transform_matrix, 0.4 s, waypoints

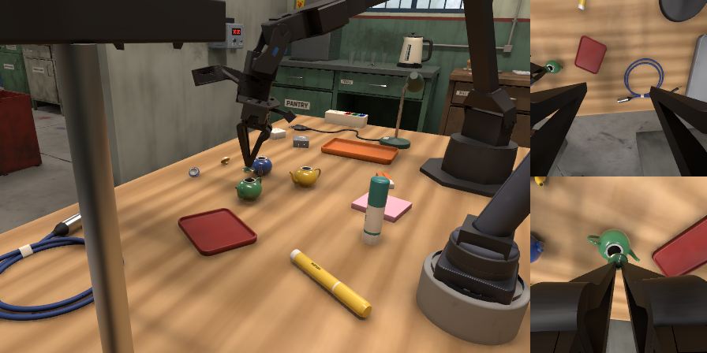R 359 -68 73, 12 15 -98, -51 86 6, 5. L 320 147 266, 1 0 -100, 2 100 0, 66. Camera -7 396 276, 54 -76 -37, -81 -59 4
right matrix: -0.850 -0.511 0.123 0.359 -0.494 0.857 0.146 -0.068 -0.181 0.063 -0.982 0.073; gripper: 0.005
left matrix: -1.000 0.021 0.010 0.320 0.021 1.000 0.001 0.147 -0.010 0.001 -1.000 0.266; gripper: 0.066

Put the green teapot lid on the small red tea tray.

right matrix: -0.851 -0.510 0.126 0.358 -0.492 0.858 0.149 -0.066 -0.184 0.064 -0.981 0.078; gripper: 0.001
left matrix: -1.000 0.021 0.011 0.320 0.021 1.000 0.002 0.147 -0.011 0.002 -1.000 0.266
